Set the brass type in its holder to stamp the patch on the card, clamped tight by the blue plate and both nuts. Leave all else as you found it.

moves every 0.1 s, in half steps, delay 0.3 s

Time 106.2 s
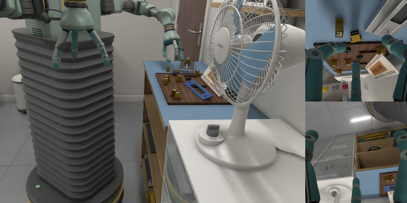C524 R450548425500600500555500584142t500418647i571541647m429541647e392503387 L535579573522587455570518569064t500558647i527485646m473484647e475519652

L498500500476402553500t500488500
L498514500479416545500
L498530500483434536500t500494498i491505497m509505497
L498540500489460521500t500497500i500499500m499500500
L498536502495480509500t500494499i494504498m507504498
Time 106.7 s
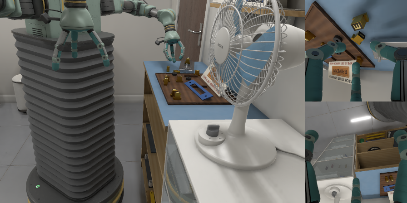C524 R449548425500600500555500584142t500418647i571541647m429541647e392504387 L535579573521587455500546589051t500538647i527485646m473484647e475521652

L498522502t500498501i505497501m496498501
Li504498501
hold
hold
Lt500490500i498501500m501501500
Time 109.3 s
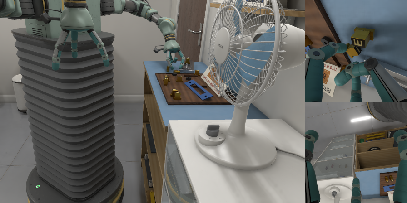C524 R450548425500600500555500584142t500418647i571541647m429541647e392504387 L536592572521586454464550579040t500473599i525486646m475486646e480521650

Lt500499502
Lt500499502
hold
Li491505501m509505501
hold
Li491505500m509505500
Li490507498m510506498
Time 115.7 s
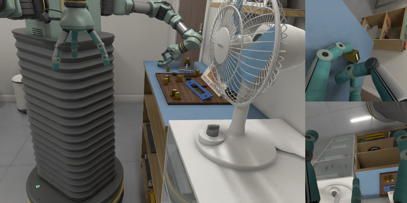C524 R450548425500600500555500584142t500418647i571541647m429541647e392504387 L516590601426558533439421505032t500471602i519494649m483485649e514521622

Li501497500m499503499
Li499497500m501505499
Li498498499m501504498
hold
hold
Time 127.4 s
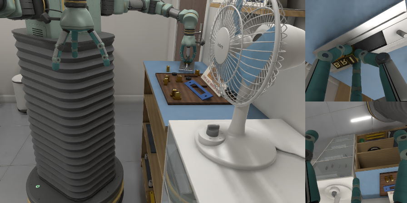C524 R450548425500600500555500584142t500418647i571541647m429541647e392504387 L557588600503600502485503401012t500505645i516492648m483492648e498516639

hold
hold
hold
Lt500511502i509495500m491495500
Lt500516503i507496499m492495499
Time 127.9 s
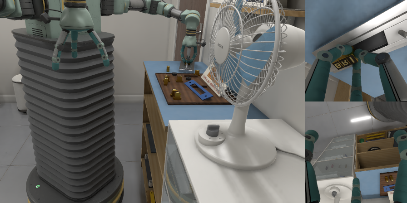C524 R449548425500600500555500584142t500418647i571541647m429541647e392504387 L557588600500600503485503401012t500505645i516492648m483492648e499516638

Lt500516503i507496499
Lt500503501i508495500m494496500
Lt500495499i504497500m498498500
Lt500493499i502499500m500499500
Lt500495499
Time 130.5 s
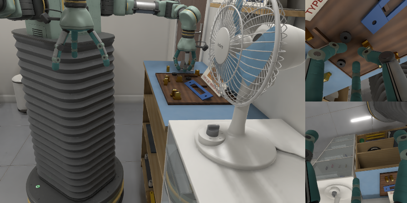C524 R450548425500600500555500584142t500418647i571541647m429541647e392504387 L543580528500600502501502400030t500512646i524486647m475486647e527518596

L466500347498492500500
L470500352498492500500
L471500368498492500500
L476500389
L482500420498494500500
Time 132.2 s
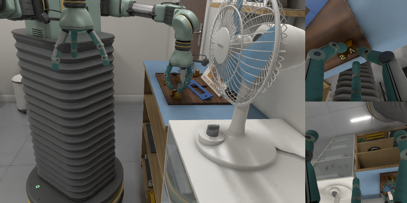C524 R449548425500600500555500584142t500418647i571541647m429541647e392504387 L531582469500600500513500401030t500512646i524486647m475486647e527520540

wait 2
L497516504500494498500
L497534504498490498500
L497546504e495542495
L499540504
L499524504
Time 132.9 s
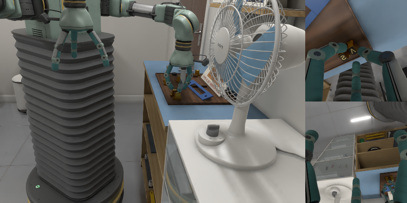C524 R449548425500600500555500584142t500418647i571541647m429541647e392504387 L532583470500600500513500401030t500512646i524486647m475486647e527521540

L499510504500500500500
hold
hold
hold
Lt500492498i491505500m510505500
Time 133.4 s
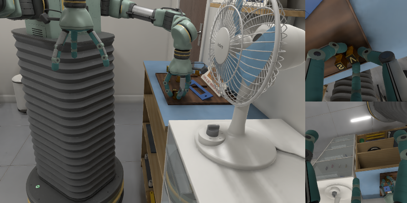C524 R449548425500600500555500584142t500418647i571541647m429541647e392504387 L531590470501600500517500401030t500512646i524486647m475486647e526527540

hold
Li490506499m510506499
Lt500497499m507504499
Lt500497499i489506497m512506496
Lt500496498i487506496
Li485506495
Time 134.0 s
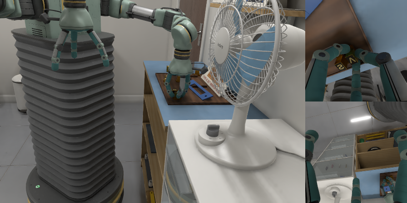C524 R449548425500600500555500584142t500418647i571541647m429541647e392504387 L531590470501600500517500401017t500505645i519489648m481489648e526527540

Lt500497499i483505493m512505496
Lt500498500i481505492
Lt500500501i480503492
hold
hold
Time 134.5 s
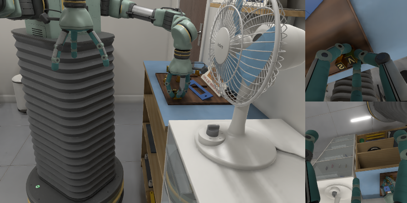C524 R449548425500600500555500584142t500418647i571541647m429541647e392504387 L532590470501600500517500402015t500504645i518491649m481491649e526527540

Lt500499498i496503497m509500496
Lt500498496i495505495m512499495
Lt500497495i494506495
Lt500497496i490506494
Lt500497498i484505492m510500496
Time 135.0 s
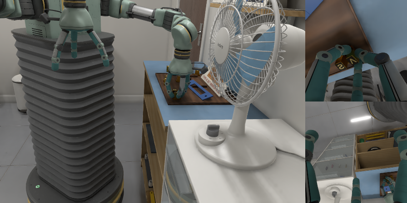C524 R449548425500600500555500584142t500418647i571541647m429541647e392504387 L532590470500600500517500401015t500505646i516490649m479493649e526527540

Lt500498502i481503492m510500496
hold
hold
hold
hold
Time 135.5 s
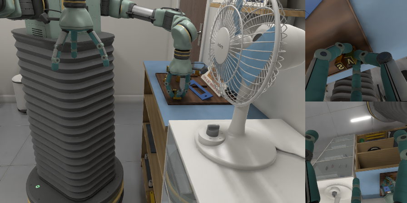C524 R449548425500600500555500584142t500418647i571541647m429541647e392504387 L531590470501600500517500401014t500503643i518494647m480490648e526527540

Lt500509501i509495499m497498500
Lt500513501i508496498m496498500
Lt500513501m495497500
Lt500503501i507495501m497498500
Lt500497501i502496502m499499499
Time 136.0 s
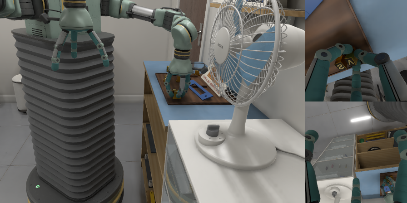C524 R449548425500600500555500584142t500418647i571541647m429541647e392504387 L531590470500600500517500401016t500505645i517493646m479489648e526527540

hold
Lt500497500
Li499500500m500500499
Li499500500
hold
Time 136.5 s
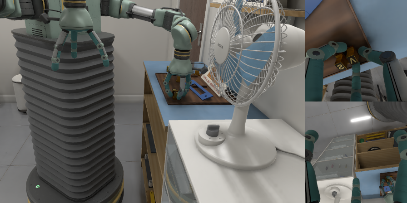C524 R449548425500600500555500584142t500418647i571541647m429541647e392504387 L531590470501600500517500401031t500513647i526486647m475486648e526527540

hold
L498496502500510500500
L496494501500518500500
L496494501500518500500
hold
L497496504
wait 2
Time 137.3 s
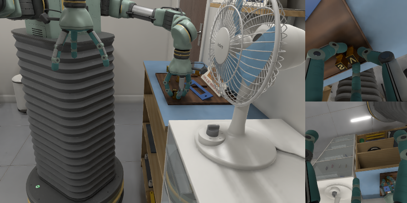C524 R449548425500600500555500584142t500418647i571541647m429541647e392504387 L531590470501600500511500401030t500512647i525486647m475486647e526526540

Lt500493498i492504500m509505500
Li491505501
Li491505500m509505500
Li494504499m506503499
Lt500497499i493504498m509504499
Lt500496499i489505497m511505498
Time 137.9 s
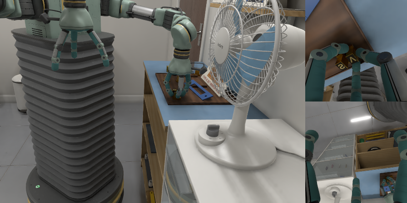C524 R449548425500600500555500584142t500418647i571541647m429541647e392504387 L531590470501600500508500400018t500507645i520489647m481489647e526526540

Lt500495498i486506495m512505497
Li484505494m515505494
Li482505492m517505492
Li481505491m516504492
hold
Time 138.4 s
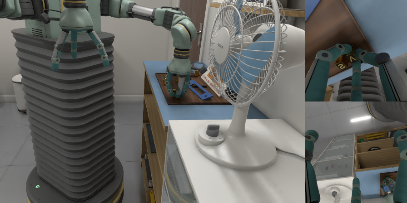C524 R449548425500600500555500584142t500418647i571541647m429541647e392504387 L531590470500600500508500400012t500505645i517492648m484492649e526526540

hold
L498474502
L499450506
L504426525
L508422554500502498500
L516442595500506498500
L523470631501508496500
L529494656501508496500
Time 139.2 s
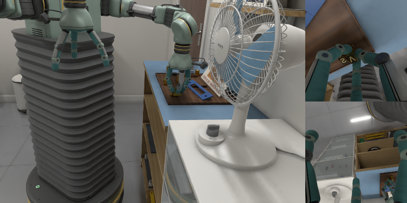C524 R449548425500600500555500584142t500418647i571541647m429541647e392504387 L531585470500600500508500400012t500505645i516492648m484492648e527522541

L530500662501508496500e508504653
L529500660501510496500
L527500658501510496500
L527500658501510496500
L527500658501508494500
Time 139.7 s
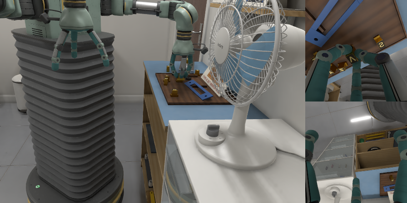C524 R449548425500600500555500584142t500418647i571541647m429541647e392504387 L536577497504600500504500400012t500505645i516492648m484492648e531516567

L527500660501508494500
L527500660503508494500
L527500660503510496500
L527500658503510496500
L527500656501510494500
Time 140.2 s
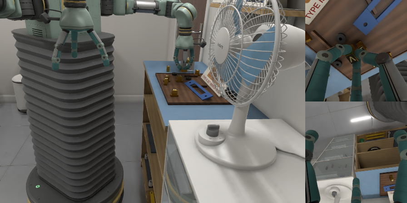C524 R449548425500600500555500584142t500418647i571541647m429541647e392504387 L542577527507600500497500400012t500505645i516492648m484492648e525516600

L527500656501508494500
L527500656503508494500
L526500651503508496500
L522500635503508496500
L518498612501506496500
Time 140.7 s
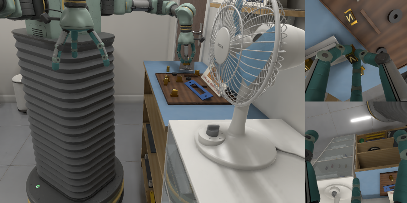C524 R449548425500600500555500584142t500418647i571541647m429541647e392504387 L550578565511599500489501401012t500505645i516492648m484492648e510515627

L512498581503504496500
L508496556
L504496529502502498500
hold
hold
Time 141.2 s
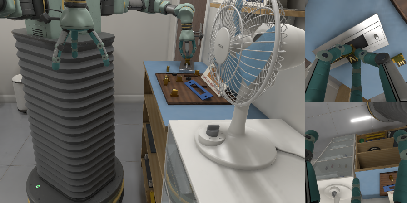C524 R450548425500600500555500584142t500418647i571541647m429541647e392504387 L555579593513599500484502401012t500505645i516492648m484492648e495515641

L498496500
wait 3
L496496497
L495496495
hold
hold
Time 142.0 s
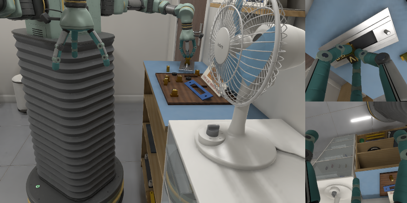C524 R450548425500600500555500584142t500418647i571541647m429541647e392504387 L556579596514599501484503401012t500505645i516492648m484492648e494515642

hold
L496498499
L496504499498498500500
L496512499
L496520499
L496524499
L498524500
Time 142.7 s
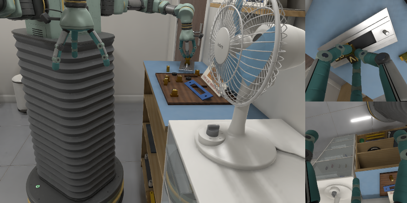C524 R450548425500600500555500584142t500418647i571541647m429541647e392504387 L555579596514599500484503401012t500505645i516492648m484492648e494515642

L498520500
L498514500
L498508500
L496504499
hold
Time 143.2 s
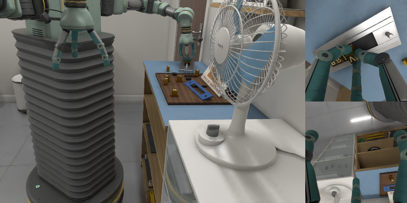C524 R450548425500600500555500584142t500418647i571541647m429541647e392504387 L555585596514599500485502401012t500505645i516492648m484492648e494515642

L494500499
L494498501502500502500
L494498501501500506500
L498500500502500510500
L500502500504500517500t500499499i495501497m505501497
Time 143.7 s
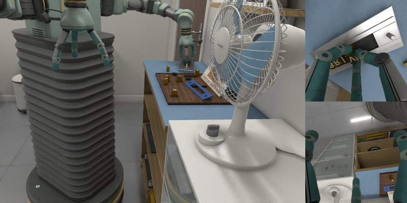C524 R450548425500600500555500584142t500418647i571541647m429541647e392504387 L555587596514599500484502401012t500505645i516492648m484492648e494515641

L500504500503500519500t500499498i492502496m507501496
L502502502504500517500t500498497i490502494m508500495
L502502502502500510500t500498498i486504493m511501494
L499500504501500506500i483504492m513501494
Lt500498500i483503493m515502494
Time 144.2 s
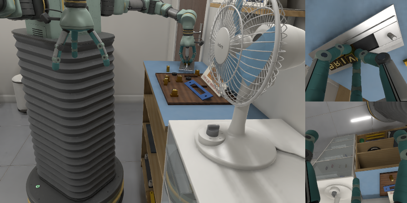C524 R450548425500600500555500584142t500418647i571541647m429541647e392504387 L555587596506600501484502401013t500505645i517491648m484492648e498516639

L498498502
hold
hold
L496472499
L496450499500498498500
L494440497498498488500
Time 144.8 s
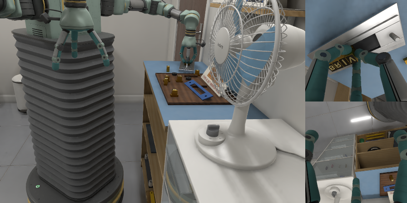C524 R449548425500600500555500584142t500418647i571541647m429541647e392504387 L556588596501600502484502401012t500505645i517491647m484492646e500516637

L490450497497500479500
L488470496497500477500
L492482497497500481500
hold
L498494498
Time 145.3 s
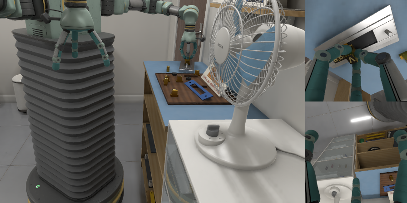C524 R450548425500600500555500584142t500418647i571541647m429541647e392504387 L556581596506600501485502401012t500505645i517491647m484492647e497515640

hold
hold
hold
L496500497
L498506498500502500500
